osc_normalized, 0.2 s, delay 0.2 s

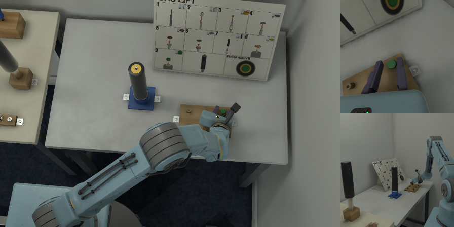R 477 -475 39, 79 -23 -56, -28 -96 0, 32. Camera -12 -324 1415, 32 3 -95, 8 -100 0

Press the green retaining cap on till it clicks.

[0.000, 0.000, 0.000, 0.000, 0.000, 0.000, 1.00]
